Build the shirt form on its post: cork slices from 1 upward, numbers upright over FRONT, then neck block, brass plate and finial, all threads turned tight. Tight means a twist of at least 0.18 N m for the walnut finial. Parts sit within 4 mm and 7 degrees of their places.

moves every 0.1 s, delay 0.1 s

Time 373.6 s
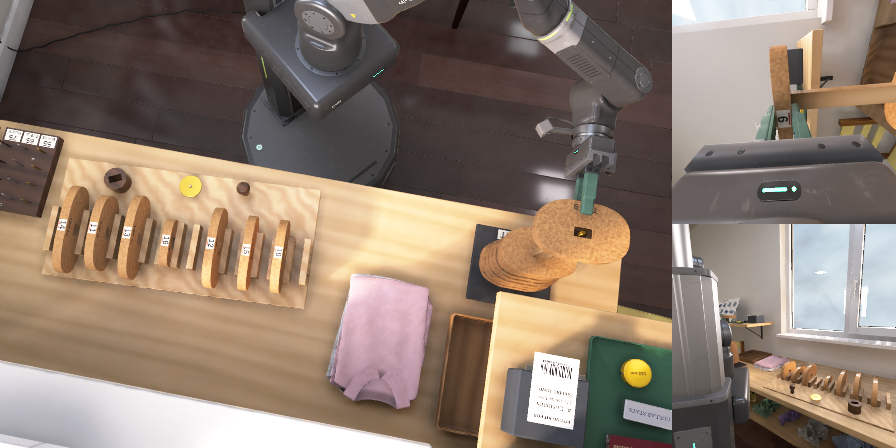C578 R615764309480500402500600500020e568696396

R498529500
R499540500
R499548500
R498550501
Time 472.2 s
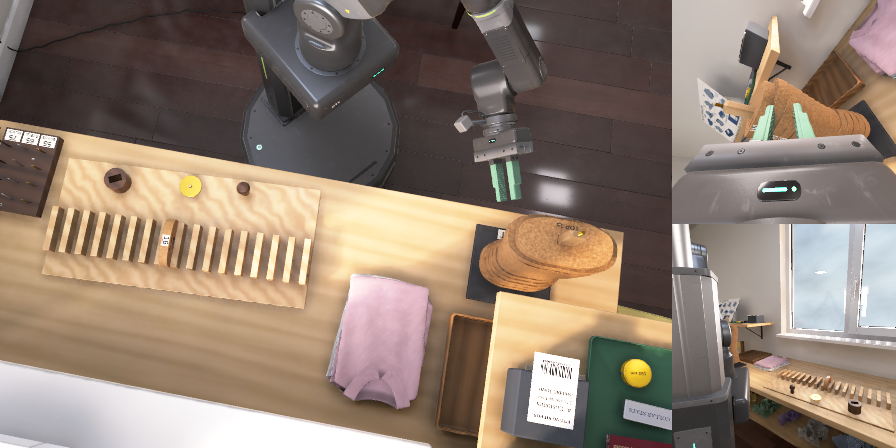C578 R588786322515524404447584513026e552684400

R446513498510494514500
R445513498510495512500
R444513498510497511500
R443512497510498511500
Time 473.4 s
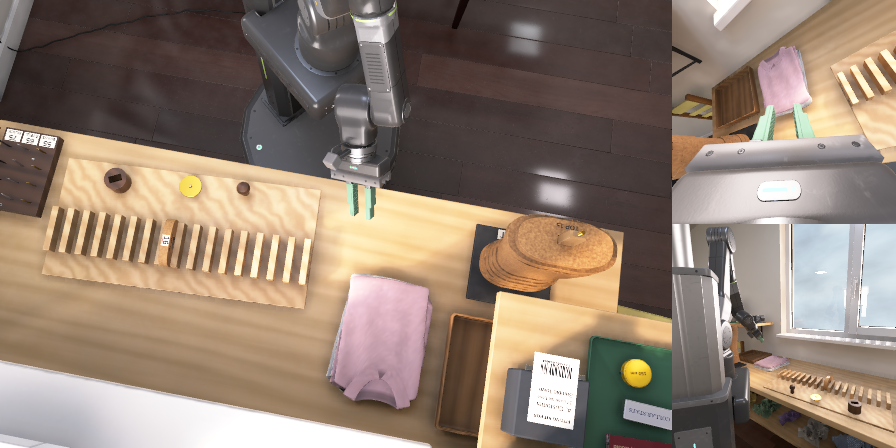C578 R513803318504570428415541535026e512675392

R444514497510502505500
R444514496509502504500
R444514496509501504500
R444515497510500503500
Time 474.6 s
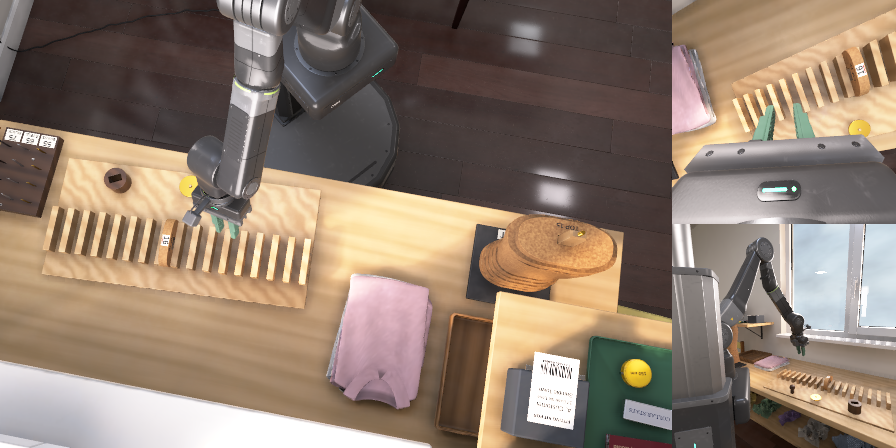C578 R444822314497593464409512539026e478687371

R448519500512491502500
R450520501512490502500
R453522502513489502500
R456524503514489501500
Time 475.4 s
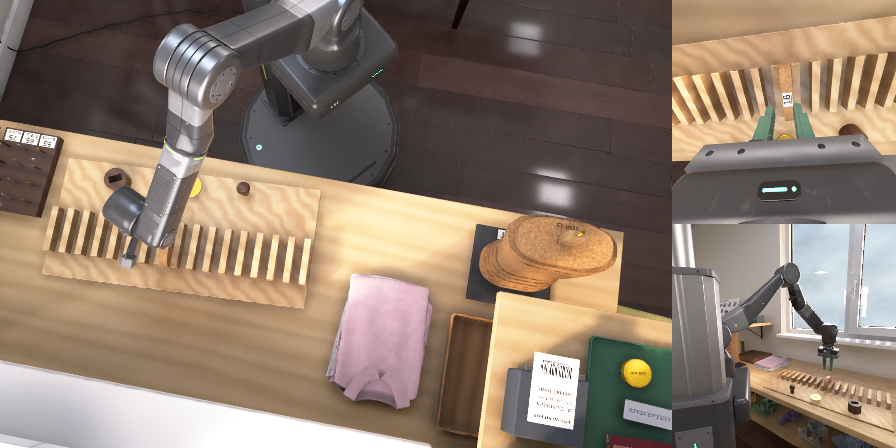C578 R405841315501600499401501514026e453713355

R500507500
R501502500500500500500
hold
hold
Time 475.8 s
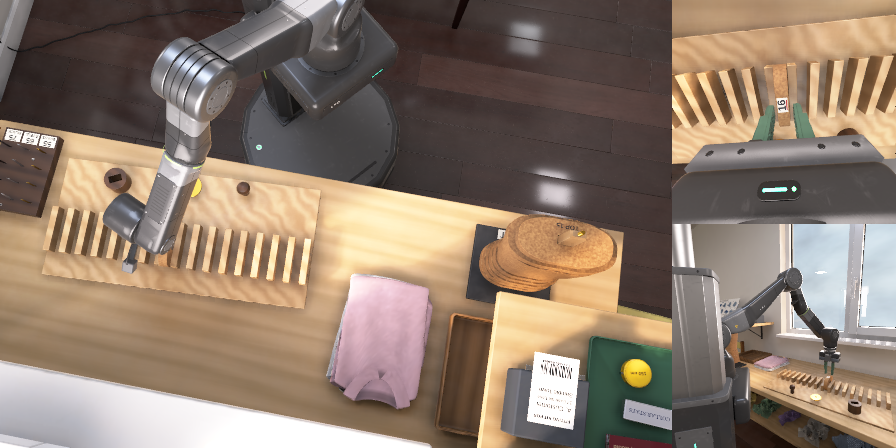C578 R404846315500600501401500513026e451716353

hold
hold
R502500501
R503500501
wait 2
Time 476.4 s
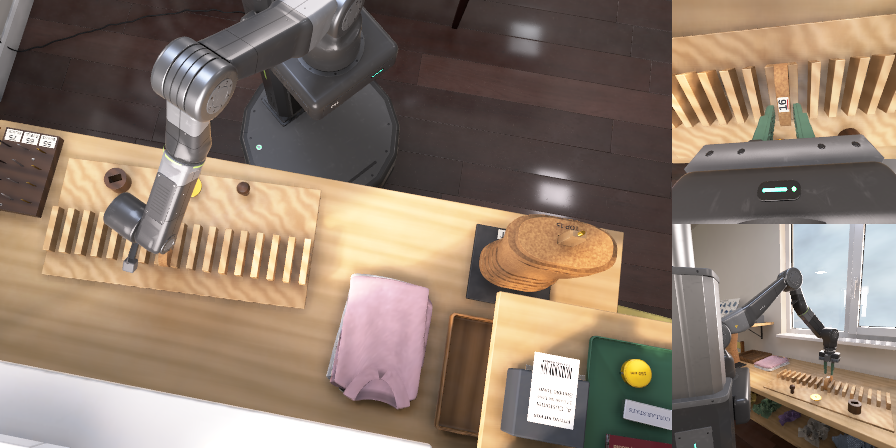C578 R405846316500600501401500513026e451716353

hold
R501504501
R501509501
R501514501
R500517501
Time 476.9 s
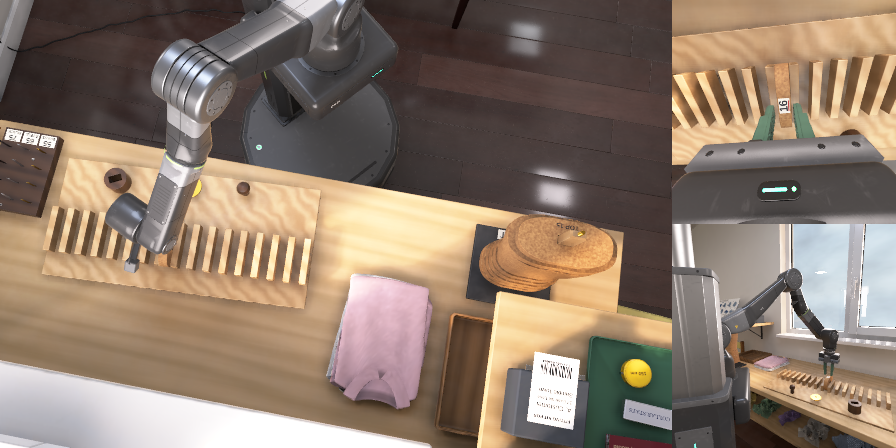C578 R405848316500600501401500513026e451717352

R500516501
R501512500
R501506500
R501502501
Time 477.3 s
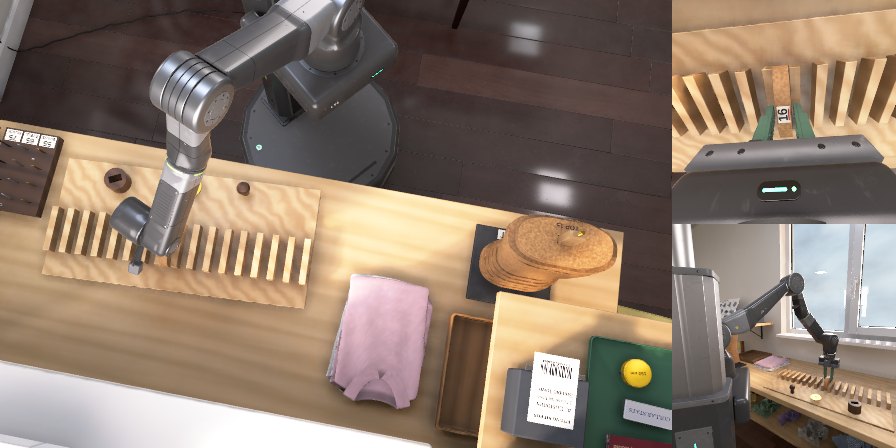C578 R405854316500600501401500513026e449722350

hold
R500499501499500500474
R500499500
hold
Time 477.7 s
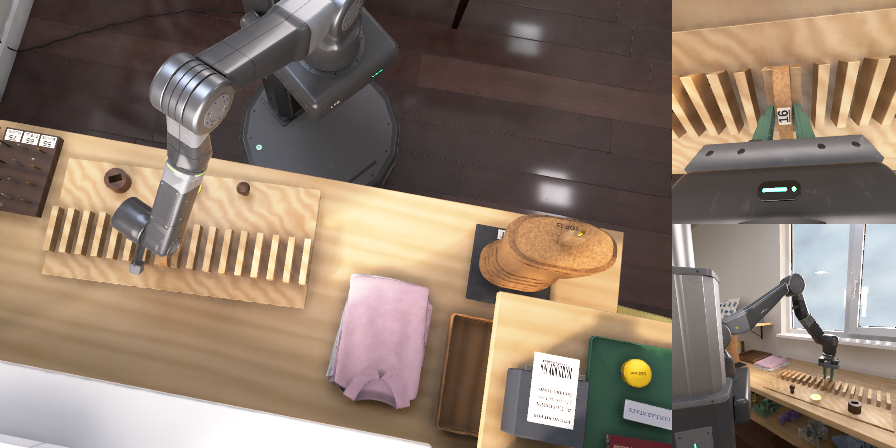C578 R405855316500600500401500513026e449722350

hold
hold
hold
hold
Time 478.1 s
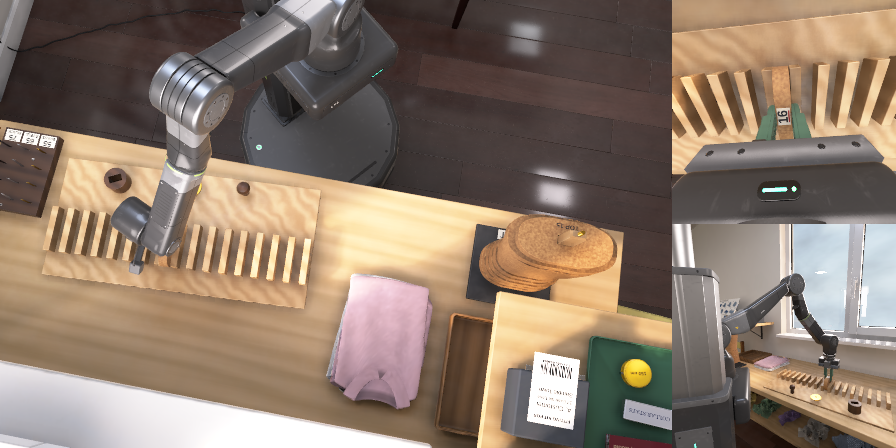C578 R405855316500600500401500513020e449722350

hold
R501493501
R501485501
R502473500
R507465499499500500500
R521466494494503500500
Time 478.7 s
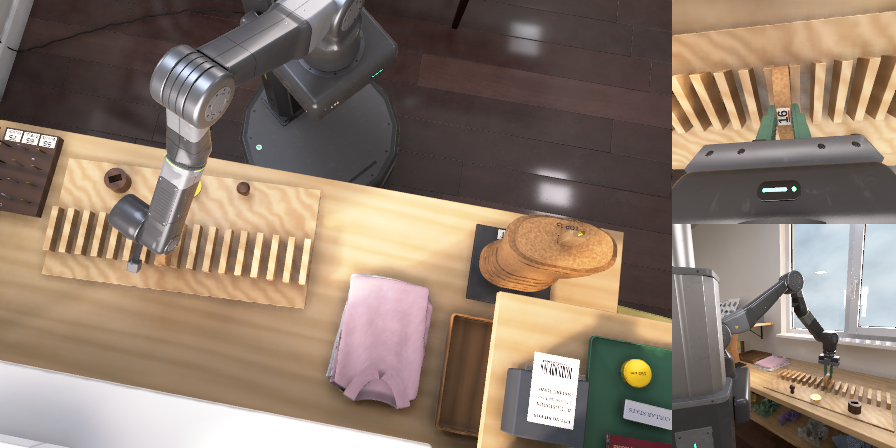C578 R405849316500600500401500513020e451718352

R536472489489507500500
R545476487486509500500
R548477486485510499500
R548477486485509499500
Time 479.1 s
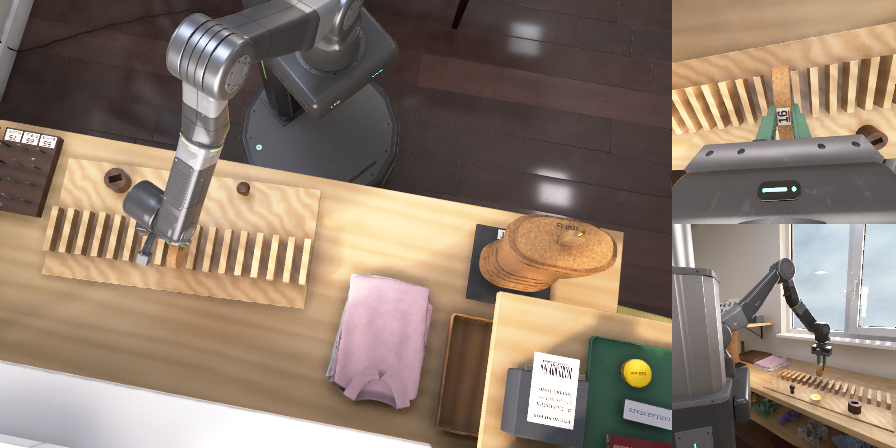C578 R418836312499599486402502522020e461704358

R548476487486508499500
R549475488486507499500
R549475488486507499500
R549475488486506499500
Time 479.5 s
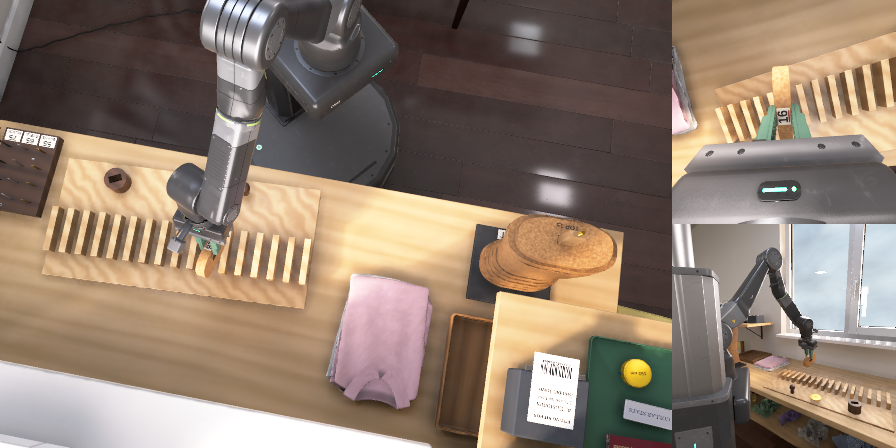C578 R439826306497594465406509533020e475693364

R549475489487506498500
R548474489486506498500
R548473490486505498500
R549473491486504497500
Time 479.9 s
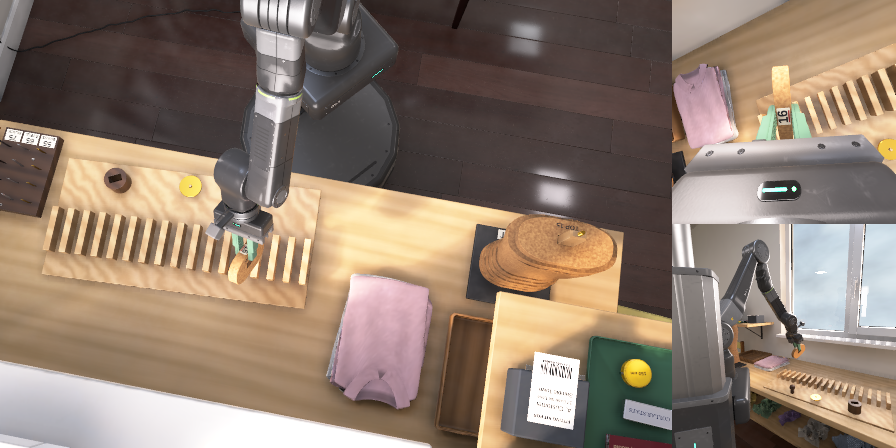C578 R460816300494585447410518539020e489685371

R549472491486504497500
R549471491486504496500
R550471491486504495500
R550471492486504495500
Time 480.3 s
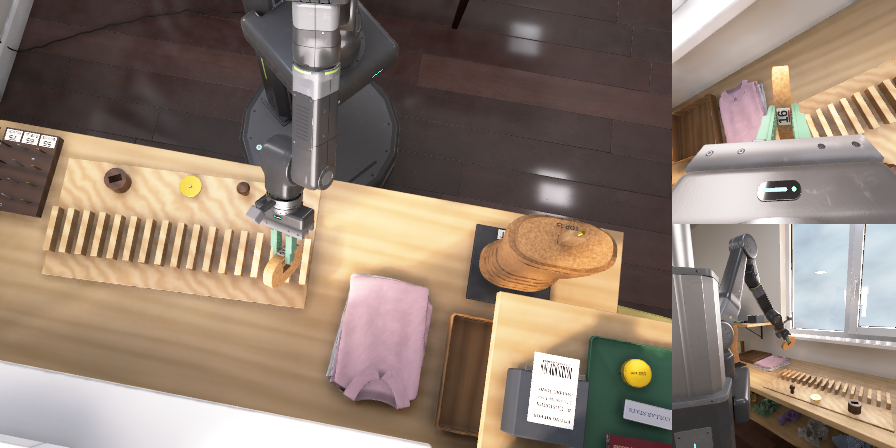C578 R484803296493570429414532540020e503679381

R551470493486503494500
R551470494486503494500
R550471496486503493500
R550472497486502492500
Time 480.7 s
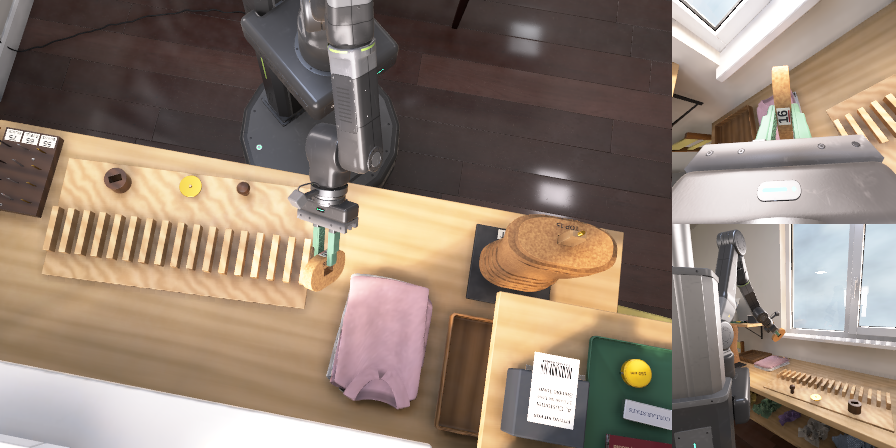C578 R502792293494557418419545538020e509676387

R550472497486502492500
R549472498487503491500
R549473499488503490500
R550474500488503490500
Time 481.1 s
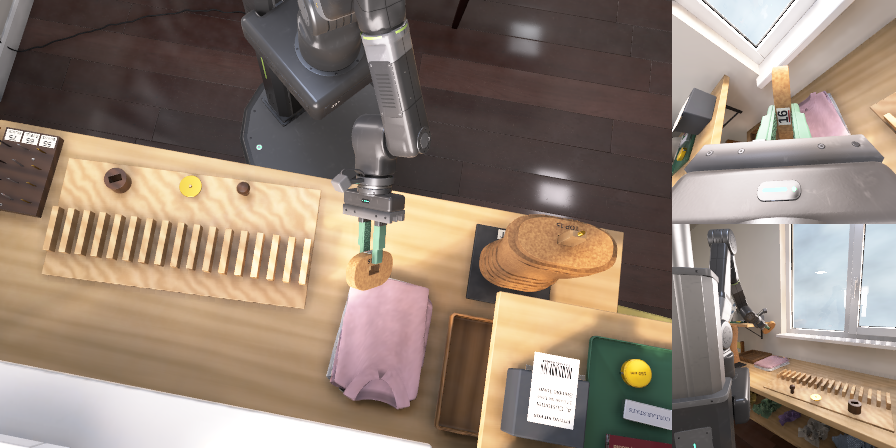C578 R524780292496540408428562530020e517675392

R550474501488504489500
R550475503488504488500
R549476504489504488500
R550477504490504488500
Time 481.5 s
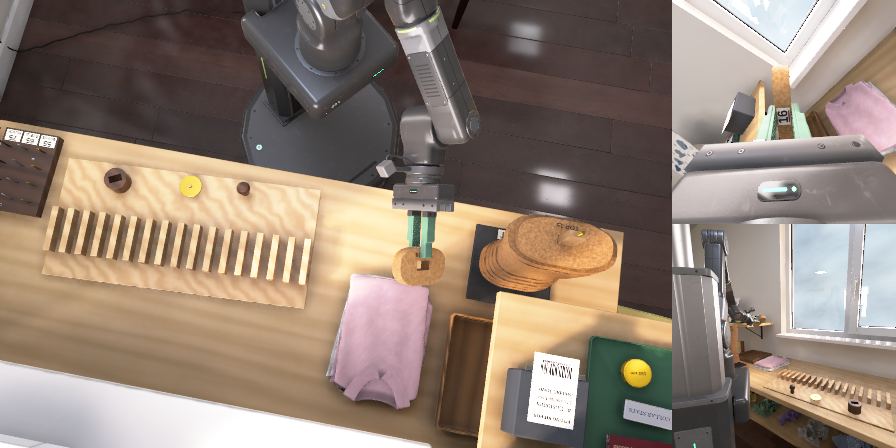C578 R546769292495524403441578522020e525676395

R550478505490505487500
R549479506490505486500
R549481507491505485500
R550482508492506485500
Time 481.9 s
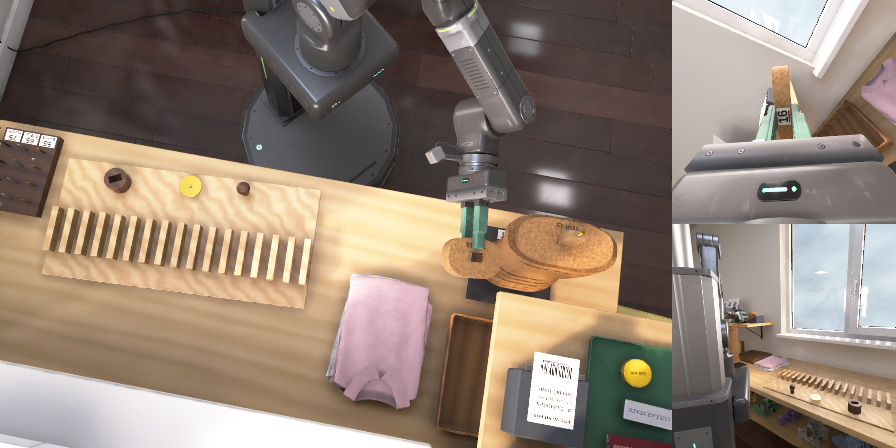C578 R568760294491511401459590514020e535678396

R550484509492507485500
R549486510493507484500
R548488511493507484500
R547491512494506486500
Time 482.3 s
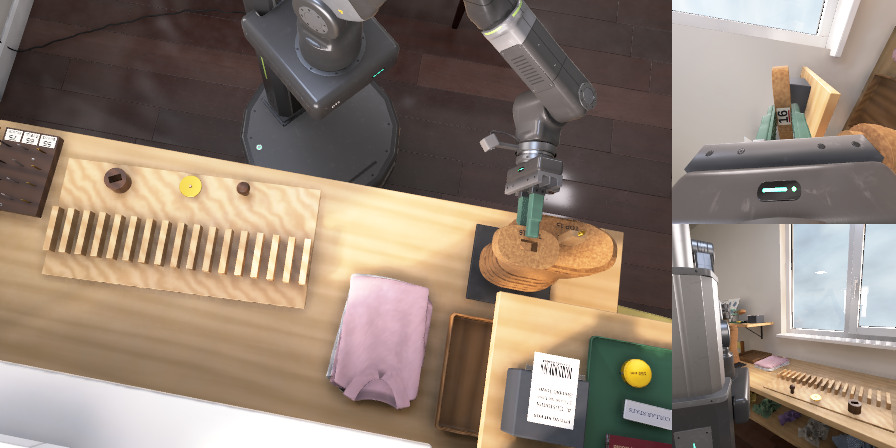C578 R590753298483503402482598506020e547683396

R546495512496504488500
R540500511497500492500
R533504509498497497500
R519507505500497499500
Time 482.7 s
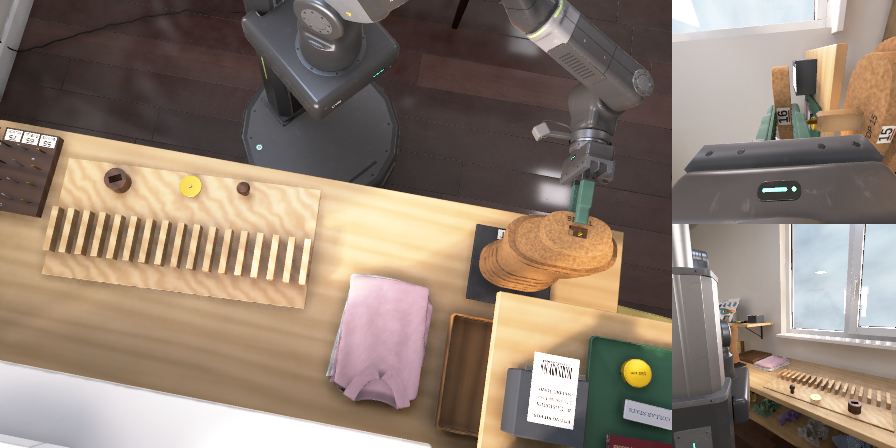C578 R610751303477500403500600501020e560690396

R506508502500498500500
R499505500
hold
hold
